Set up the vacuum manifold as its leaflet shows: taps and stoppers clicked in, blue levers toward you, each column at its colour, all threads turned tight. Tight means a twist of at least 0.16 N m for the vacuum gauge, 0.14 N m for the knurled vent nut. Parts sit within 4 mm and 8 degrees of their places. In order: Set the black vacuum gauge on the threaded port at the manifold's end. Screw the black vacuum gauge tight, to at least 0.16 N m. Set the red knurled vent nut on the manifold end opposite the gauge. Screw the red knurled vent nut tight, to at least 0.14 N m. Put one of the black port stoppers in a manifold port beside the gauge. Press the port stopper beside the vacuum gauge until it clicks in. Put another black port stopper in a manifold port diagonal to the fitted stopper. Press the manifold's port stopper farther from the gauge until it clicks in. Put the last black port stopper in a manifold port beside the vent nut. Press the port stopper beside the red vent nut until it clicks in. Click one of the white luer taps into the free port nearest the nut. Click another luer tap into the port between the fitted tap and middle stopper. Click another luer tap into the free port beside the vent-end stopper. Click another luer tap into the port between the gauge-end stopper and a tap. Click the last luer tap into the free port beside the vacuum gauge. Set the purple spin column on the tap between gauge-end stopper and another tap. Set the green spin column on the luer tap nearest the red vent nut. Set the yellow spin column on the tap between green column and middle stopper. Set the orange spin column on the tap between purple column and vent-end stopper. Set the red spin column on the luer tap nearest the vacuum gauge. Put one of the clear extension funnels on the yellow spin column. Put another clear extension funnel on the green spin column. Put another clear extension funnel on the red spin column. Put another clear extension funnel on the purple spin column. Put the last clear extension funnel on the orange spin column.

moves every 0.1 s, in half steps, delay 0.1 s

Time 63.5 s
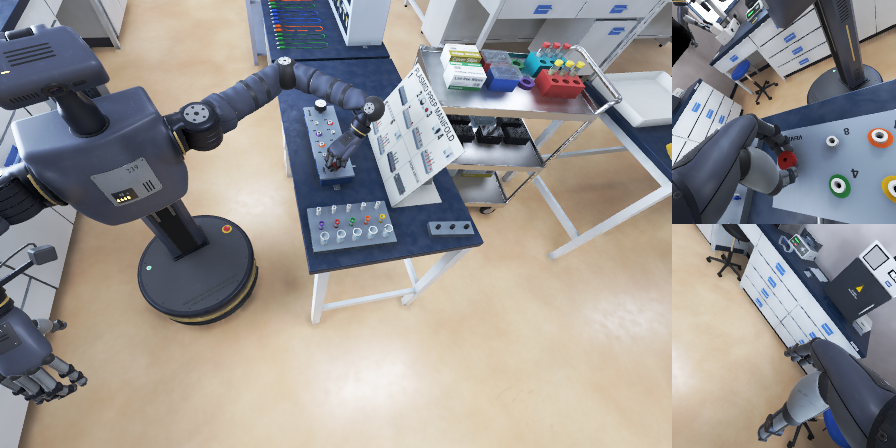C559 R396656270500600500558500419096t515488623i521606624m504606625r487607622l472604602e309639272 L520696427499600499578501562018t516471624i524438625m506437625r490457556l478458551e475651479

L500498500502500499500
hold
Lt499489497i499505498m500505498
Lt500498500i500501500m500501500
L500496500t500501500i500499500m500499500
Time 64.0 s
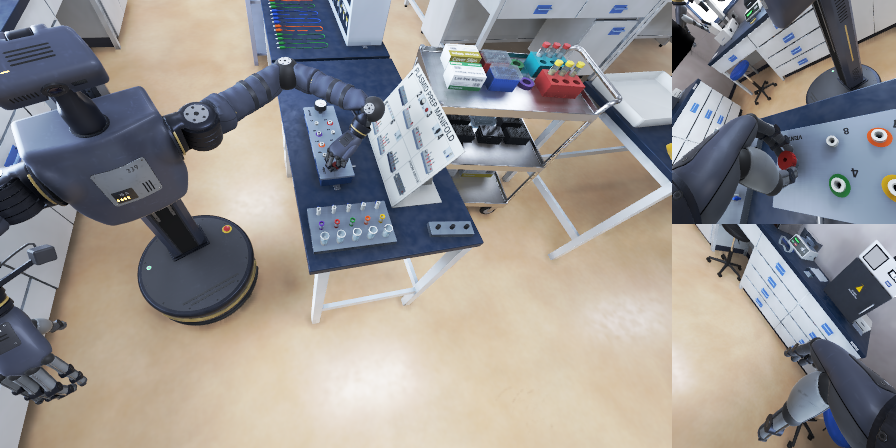C559 R396656270500600500558500419096t515488623i521606624m504606625r487607622l472604602e309639272 L520696427500600500578500562019t516471624i524437625m506437625r490457556l478458551e475651478

Lt500503500i500498500m500498500
L500498500500490500500t500503500i500497500m500497500
L498500501500464500500t500505500i500494500m500495500r500501501l500501501
L498500501500436500500i500494500m500495500r500500503l500500503
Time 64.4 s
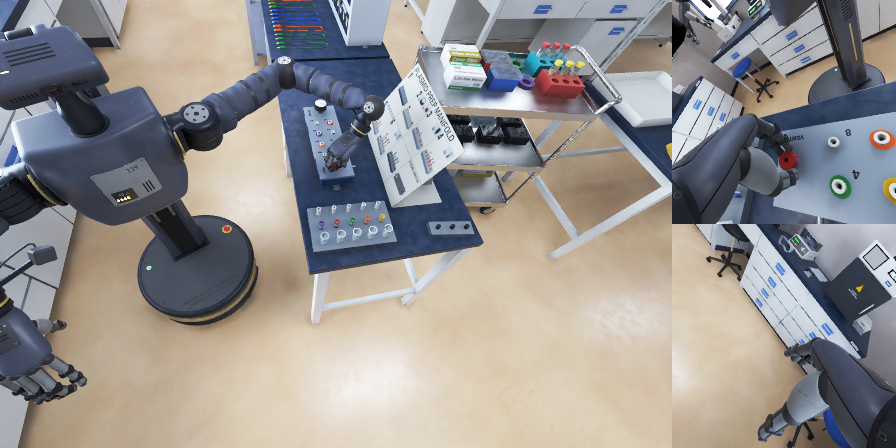C559 R396657269500600500558500419096t515488623i521606624m504606625r487607622l472604602e309639272 L520696427500600500570500571027t516475625i524433625m506433625r490457556l478458551e473650480

L498500501500416500500t499502500i500496500r500501504l500501504
L498500501500404500500r500503504l501502506
L499500498499400498500r500502505
L499498498499398498500r500500504l500501502
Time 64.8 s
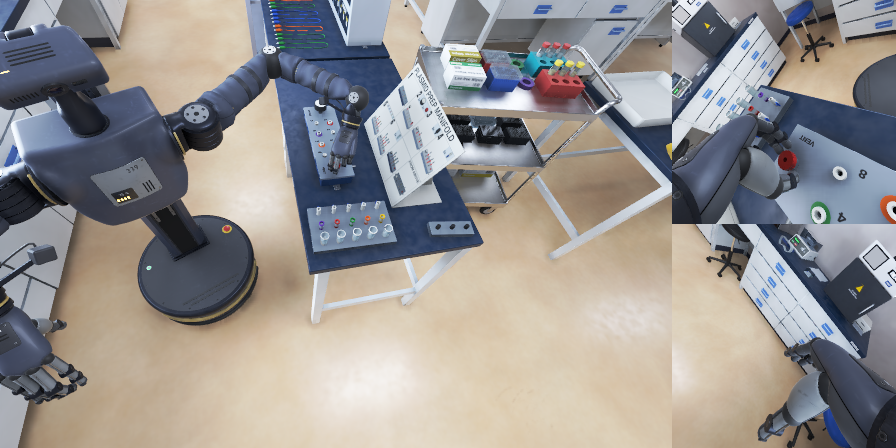C559 R396656270500600500558500419096t515488623i521606624m504606625r487607622l472604602e309639272 L520696427500600500520500598033t515477625i524429625m506430625r490459561l478460556e463648487

L499498498500398500500r500500504l500500502
L500500500500402500500r500500502
L500500500499412498500r500500502
L500500500500420497500r500500501
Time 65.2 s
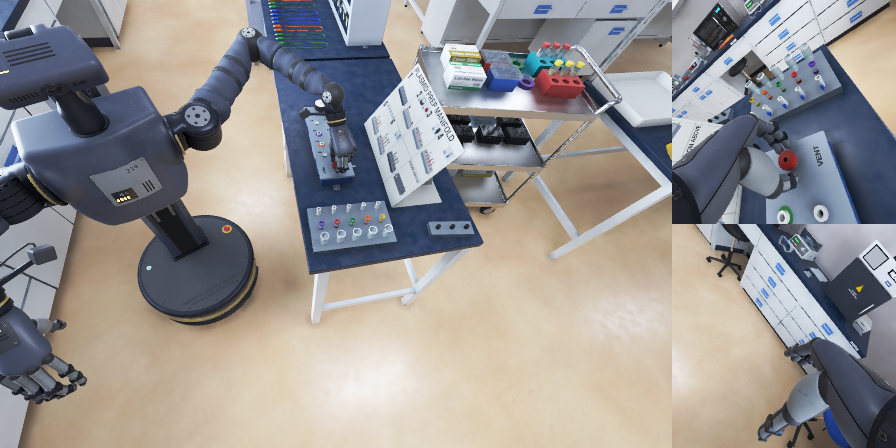C559 R396656270500600500558500419096t515488623i521606624m504606625r487607622l472604602e309639272 L520696427500600500443500582033t515477625i524429625m506430625r490460565l478460559e444635493

L500500500500428500500l501501501
L500498497500436500500e496408462
L500498497499440498500e503436468
L499500498497440500500
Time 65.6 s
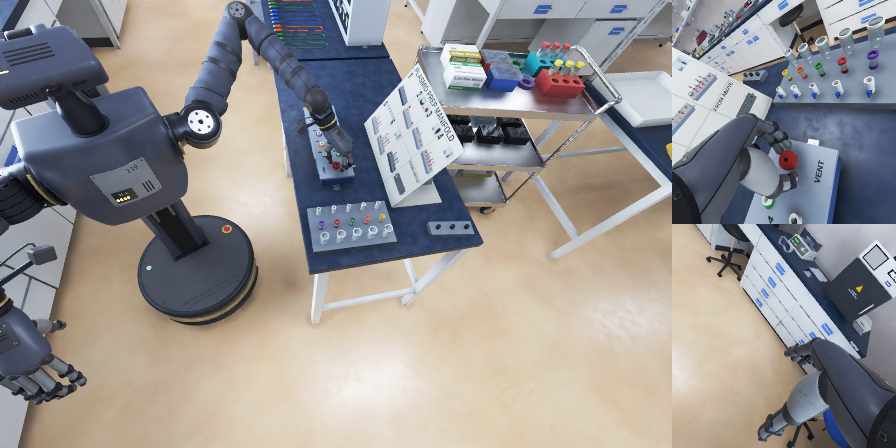C559 R396656269500600500558500419096t515488623i521606624m504606625r487607622l472604602e309639272 L520696427500600501414499550033t515477625i524429625m506430625r490460566l479461560e443619487

L500500500498436501500e517486487
L501500502500432500500
L504500499499424498500
L503500500500412500500
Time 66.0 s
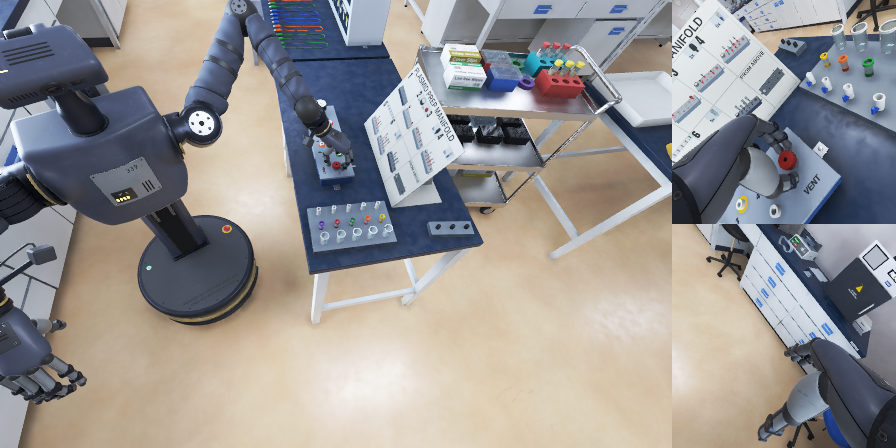C559 R396656270500600500558500419096t515488623i521606624m504606625r487607622l472604602e309639272 L520696427500600500400500505033t515477625i524429625m506430625r490460566l479461560e446614484

L502500499500402500500
L502500499500398500500
L500500500500404500500
L498502501501416502500
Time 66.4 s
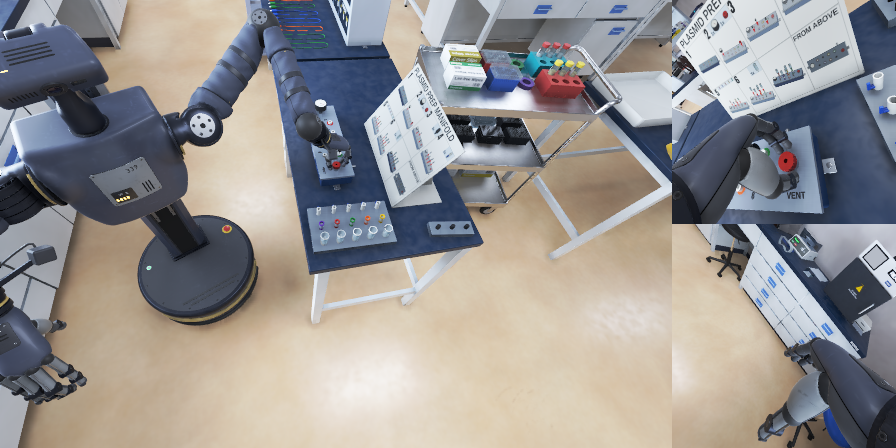C559 R396657269500600500558500419096t515488623i521606624m504606625r487607622l472604602e309639272 L521696427500600500421500439033t515477625i524429625m506430625r490460566l479461560e461618479

L498502501501436502500
L500502500501468502500
L500500500
hold
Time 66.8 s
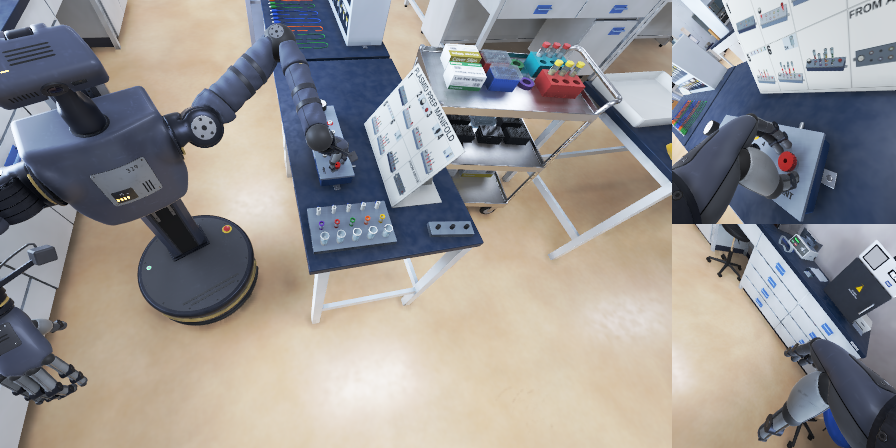C559 R396657269500600500558500419096t515488623i521606624m504606625r487607622l472604602e309639272 L521696427500600501449500414033t515477625i524429625m506430625r490460566l479461560e472624474

hold
Lt500494500i500505500m500505500
L500502500
L500502500i500505500m500505500
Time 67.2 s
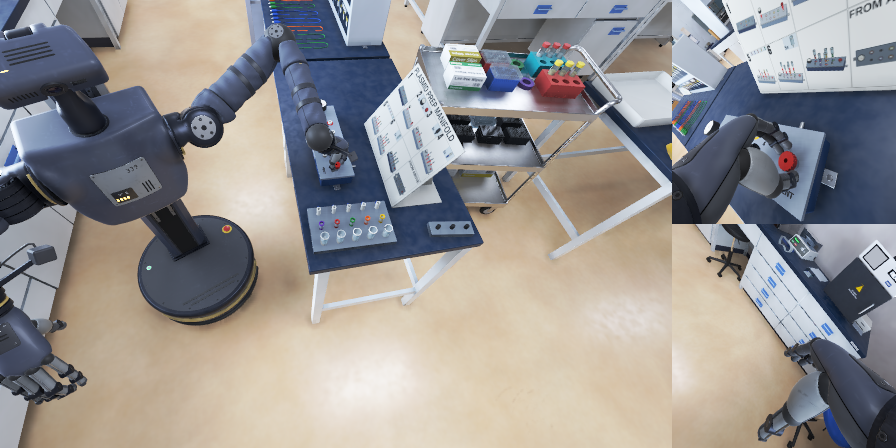C559 R396657269500600500558500419096t515488623i521606624m504606625r487607622l472604602e309639272 L521696427500600501448500414026t515474625i524433625m506433625r490460566l479461560e472624473

Lt500500499i500505500m500505500
L500502500500498500500i500505500m500505500
L500502500500504500500i500505500m500505500
L500500500500528500500t500501500m500499500
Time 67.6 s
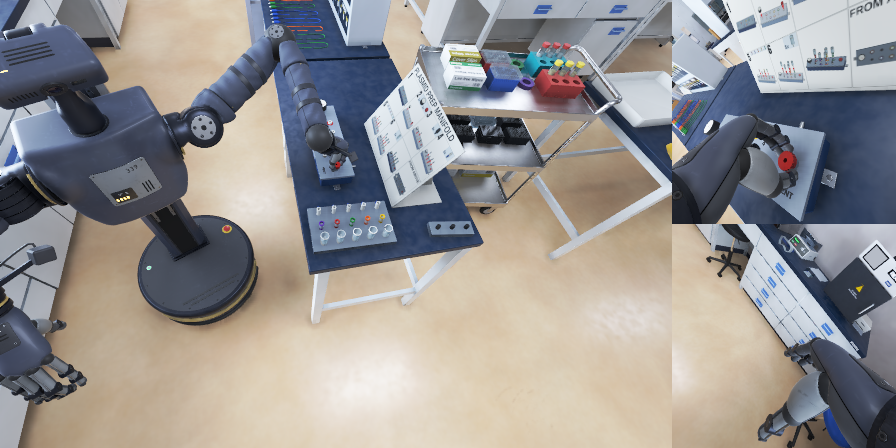C559 R396656270500600500558500419096t515488623i521606624m504606625r487607622l472604602e309639272 L521696427500600501448500415022t515474624i524438626m506437626r490460566l479461560e472624473

L499500498498556501500t501493499i499503499m500503499r500500499l500500499
L499500498498578501500t501486497i498505498m500506497r500500497l500500497
L499498498500594500500t501481495i498509497m500509496l501500497
L497498500499600498500r500500497
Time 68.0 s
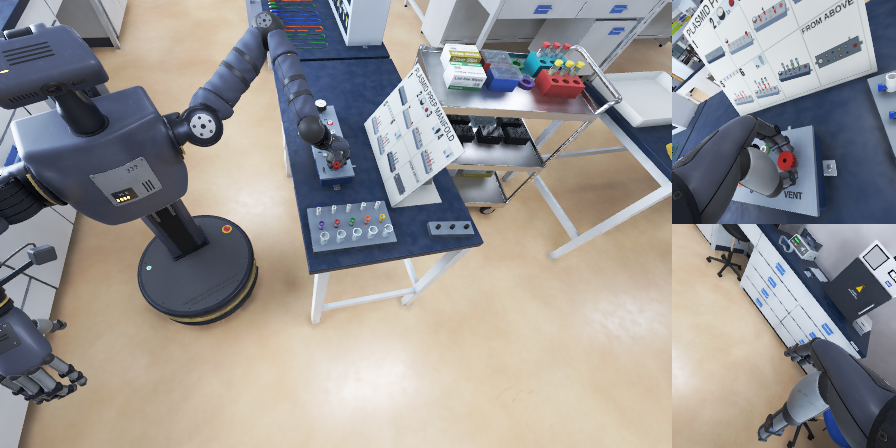C559 R396657270500600500558500419096t515488623i521606624m504606625r487607622l472604602e309639272 L521697427499600501412499453019t516472624i523438626m506438625r490460564l479461557e459617479

L497498500499598498500i499511496m500509496r500500497l501499497
L497498500500588500500
L499500498498578501500r500500497l500500498
L497500500498570501500r500500497l500500498e472474494
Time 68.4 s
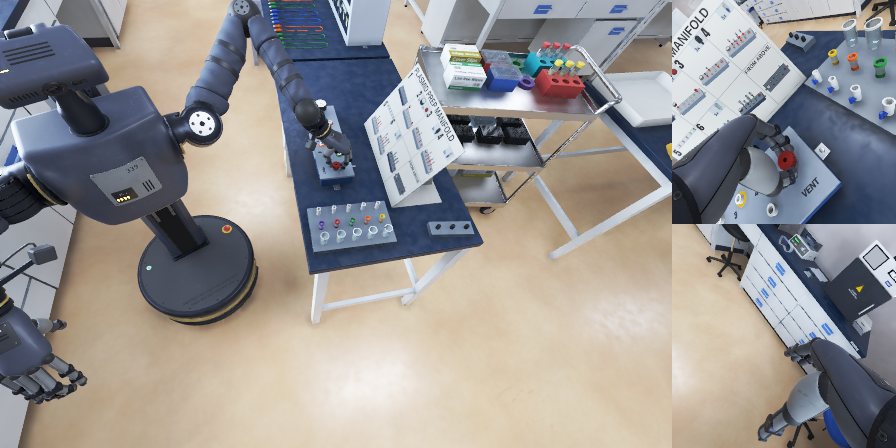C559 R396656270500600500558500419096t515488623i521606624m504606625r487607622l472604602e309639272 L520697427499600501402499518018t515471624i525438625m507438625r490460560l479460555e446613483

L497498500499562498500
L498498501499556498500e487536525
L498498501500554500500i498510497r500499498l500499498e489590551
L498498501500560500500
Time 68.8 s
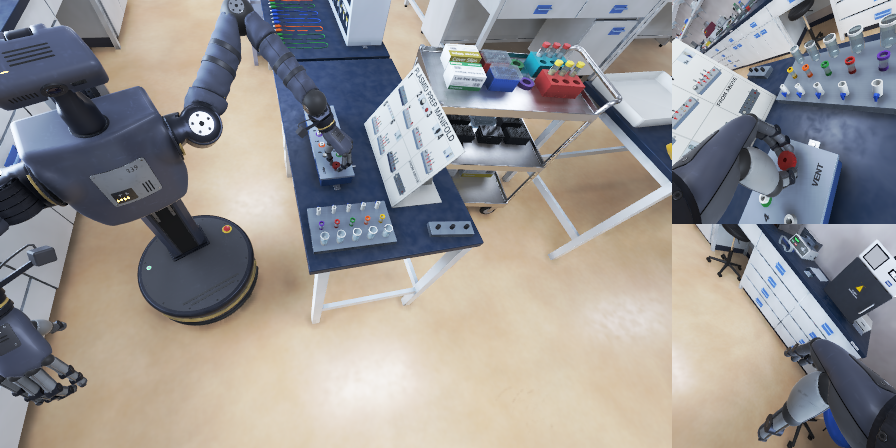C559 R396657269500600500558500419096t515488623i521606624m504606625r487607622l472604602e309639272 L520697427500600501415500553018t515471624i525438625m507438625r490460558l479460553e443614485

L498498501500568500500
L500498500500576500500r499499499l500499499
L500498500500586500500
L498500501500596500500
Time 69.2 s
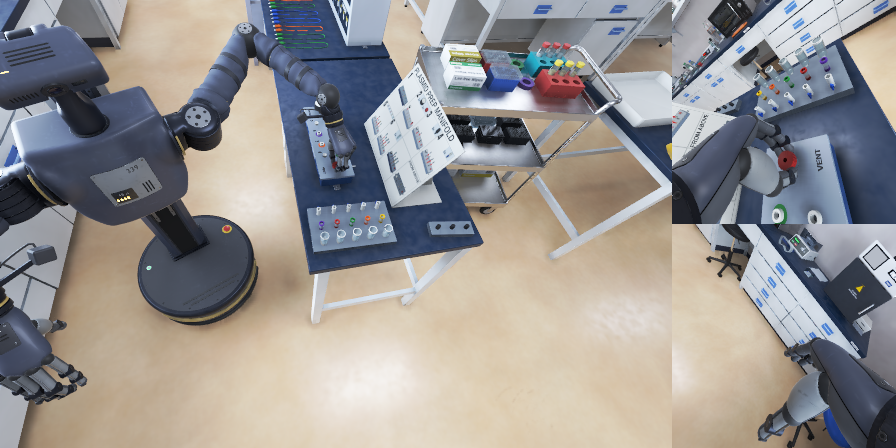C559 R396656269500600500558500419096t515488623i521606624m504606625r487607622l472604602e309639272 L520697427500600500452500588018t516471624i525438625m507438625r490459556l478459551e445635493

L498500501502602499500r500498499
L498498501502602499500
L498498501500602500500
L500498503501602502500
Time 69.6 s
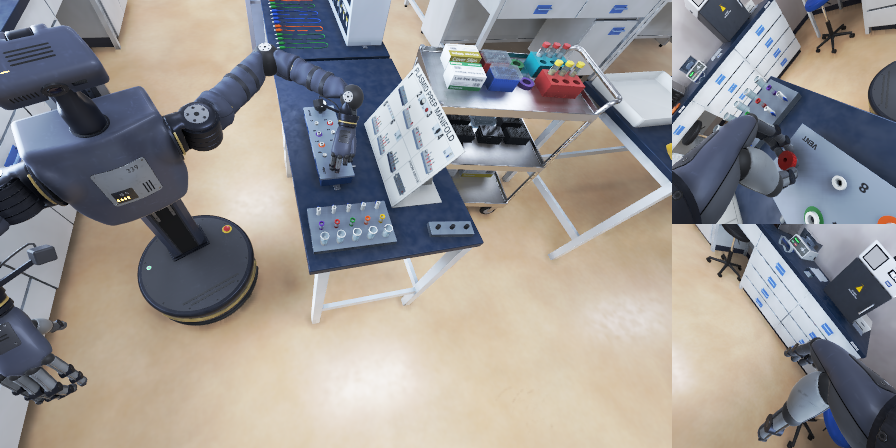C559 R396657269500600500558500419096t515488623i521606624m504606625r487607622l472604602e309639272 L520697427501600499533500594018t516471624i525438625m507438625r490457556l478459551e463648487

L500498503503590500500
L498498501502574499500
L498498501500548500500
hold
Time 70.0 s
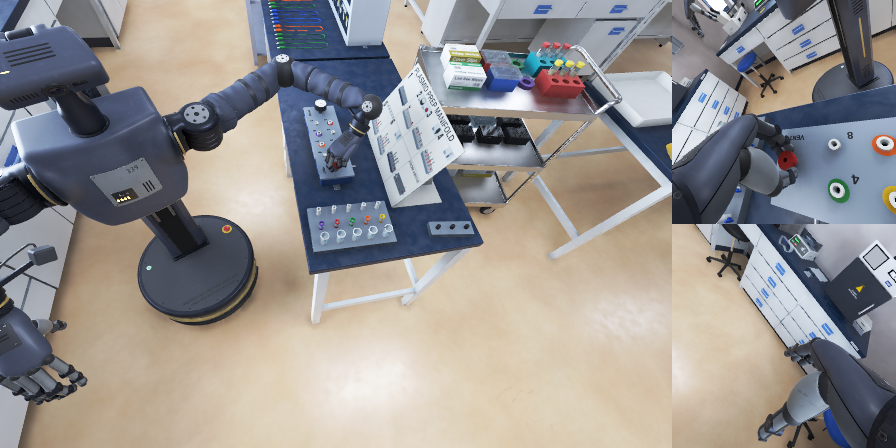C559 R396657269500600500558500419096t515488623i521606624m504606625r487607622l472604602e309639272 L520697427501600499576500565018t516471624i525438625m507438625r490457556l478459551e473650480

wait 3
Lt500490497i498506498m499505498
Lt500498500i500501500m500501500
Lt500501500i500499500m500499500
L500496500500496500500t500502500i500498500m501498500
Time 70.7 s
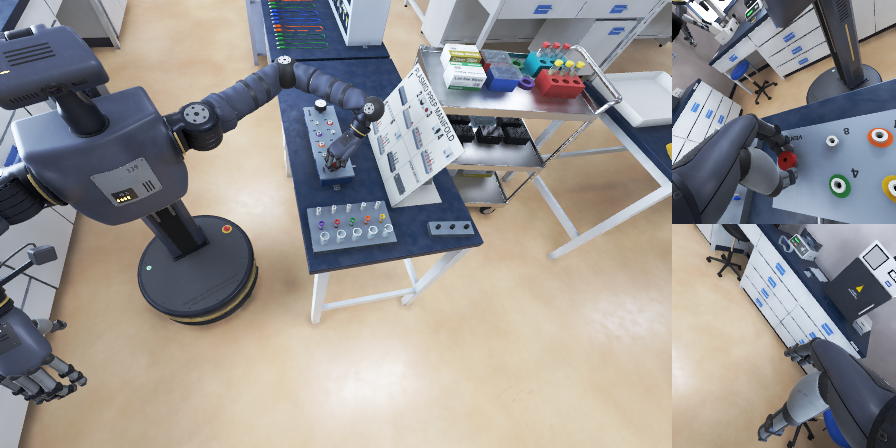C559 R396657269500600500558500419096t515488623i521606624m504606625r487607622l472604602e309639272 L520697427500600499578500563020t516473624i525437626m506437625r490457556l478459551e475650479

L500498500500472500500t500503500i500497500m500496500
L500498500500446500500t500505500i500492500m500493500r500501501l500501501
L498500501500422500500i500493500r500501502l501503503
L498500501502406499500t500501500i499496500r500502506l500501504
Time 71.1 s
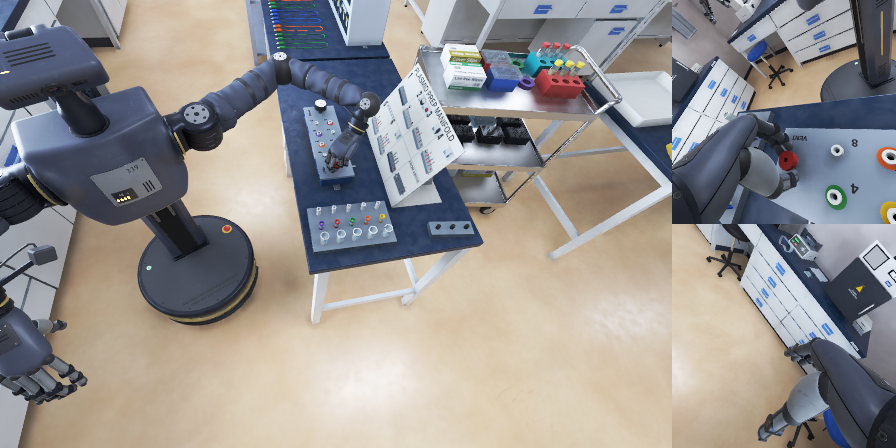C559 R396657270500600500558500419096t515488623i521606624m504606625r487607622l472604602e309639272 L520696427500600500558500581030t515477624i525431626m507431626r490457556l478459551e471649482

L497500500500400500500r500501504l500501503
L499498498499398498500r500503504l500500505
L500498500499398498500r500501505
L500498500499400498500l501500504
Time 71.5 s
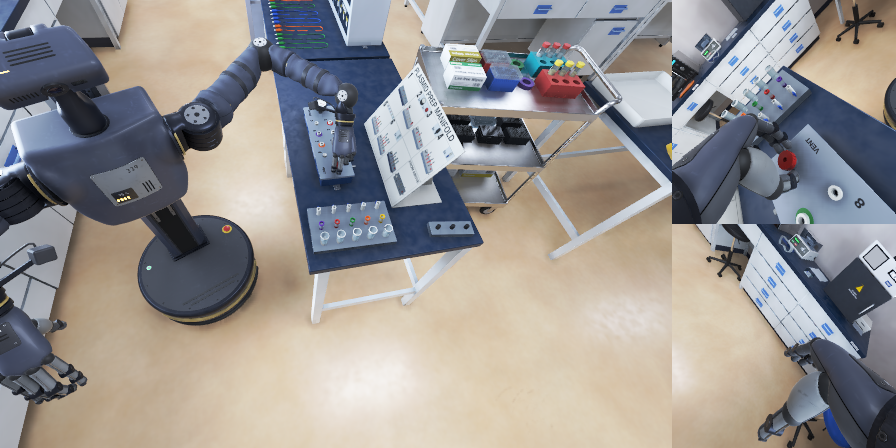C559 R396656270500600500558500419096t515488623i521606624m504606625r487607622l472604602e309639272 L520696428500600501479499598033t516477624i524429626m507429626r490461563l478461557e451642492

L500500497499408498500r500499503
L500500497499418498500
L500500500500426500500e480388465
L500498500500438500500
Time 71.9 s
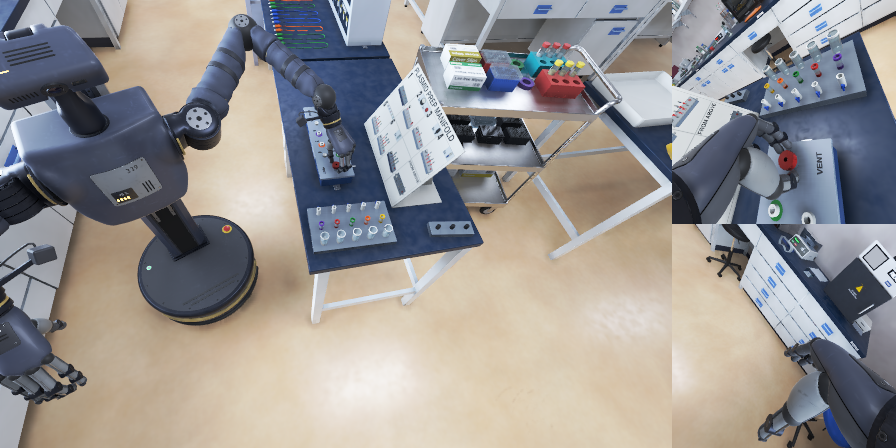C559 R396656270500600500558500419096t515488623i521606624m504606625r487607622l472604602e309639272 L520696427500600501430500571033t516477624i524429626m507429626r490460566l479461559e444629491

L500498497499446498500
L500500497499450498500e509432455
L498502497498446501500e508488491
L500500500498436501500e513520510
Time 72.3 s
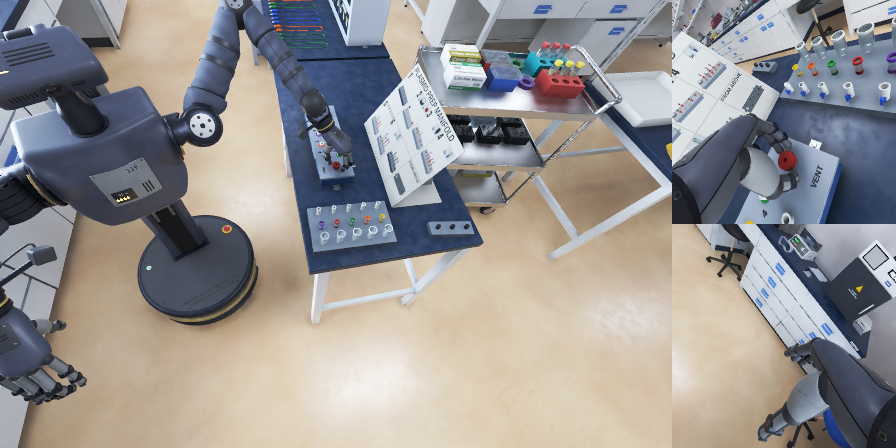C559 R396657269500600500558500419096t515488623i521606624m504606625r487607622l472604602e309639272 L520696427499600501406499533033t516477624i524429626m507429626r490460566l479461559e444609481

L504498502500428500500
L504498502502420499500
L502500499502408499500
L502500499500400500500
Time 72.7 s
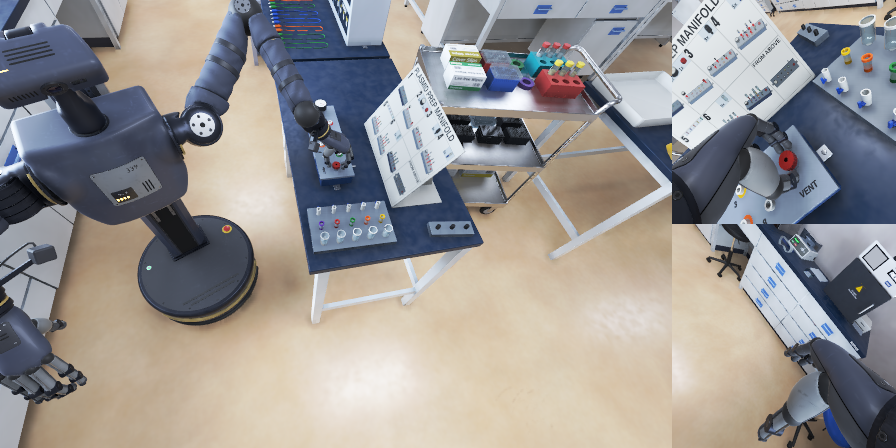C559 R396656270500600500558500419096t515488623i521606624m504606625r487607622l472604602e309639272 L520696427499600501401500484033t516477624i524429626m507429626r490460566l479461559e449612481

L503502500500398500500
L501502502500406500500
L498502501500420500500
L498500501501446502500
